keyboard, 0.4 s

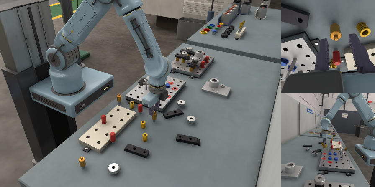R 68 600 789, 1 100 0, -58 0 -81, 33. Base. Camera 667, 0 56 83, 100 0 0

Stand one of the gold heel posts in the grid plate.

> a1 f23 s1
